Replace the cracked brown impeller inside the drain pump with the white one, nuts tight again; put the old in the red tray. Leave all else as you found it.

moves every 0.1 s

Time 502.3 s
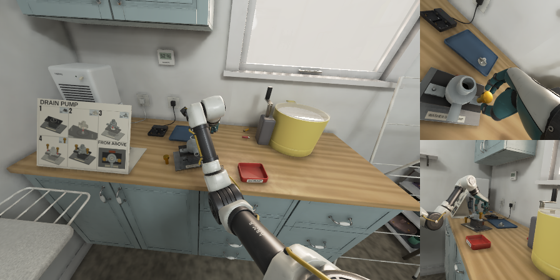C533 R506594399499600500506500600029t516524624i524569625m507569625r490540563l478540557e522601320 E468528

R499498498499566499500
R499497498500555498500t500499500i500496500m500495500
R499497499501537498500t501499500i500496500
R500498499500505499500t501505499i500499500m500498499
R500498498500469500500t501514497i500497499m500496498r500500498l501500499
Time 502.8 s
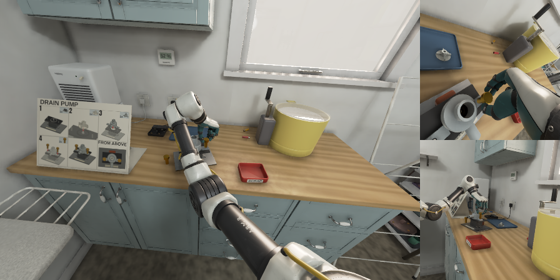C533 R506594399500600500571500571023t515525624i523564625m506563626r490540566l478539559e510592319 E468528

R500498498500444500500t502520495i499495498m500493497r500500497l501500497
R500498498501435500500i499493498m500492497
R500498499501434500500t500519494i499492497m500491496r500500497
R500498499501436500500r500500497l501500498
R500498499500439500500l501501498
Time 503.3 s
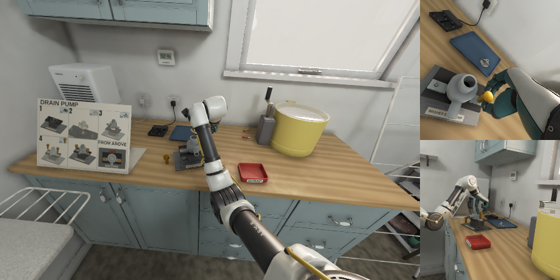C533 R506595399500600500478500598019t516529624i524564625m506563625r490540561l479539556e527601321 E468528

R499497499500439500500r500500497l500501498
R499497499500444501500t499512497i499494499m500494498r500500499l500500499
R500497498500459501500t500503500i500499500m500498500r500500501l500499501
R500497498500481501500t500498500i500502500m500501500
R499498498500516501500t500496500i500503500m500503500
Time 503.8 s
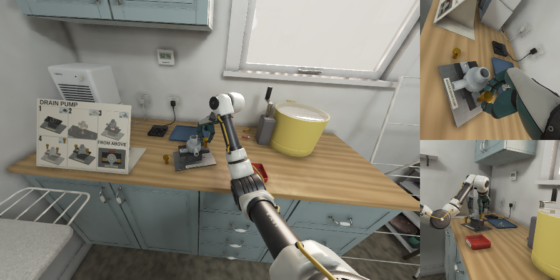C533 R505594399501600500417500555022t516528625i524566625m506564626r491540561l479539555e541595327 E468528

R499498498500545501500i500503500m500503500
R499498498500558500500m500503500
R500498498500561500500i500501500m500503500r500500501l500500501
R500498499500562500500r500500502l500500502
R500498499500563499500t499504500i500497500m500496500r499500505l500500504
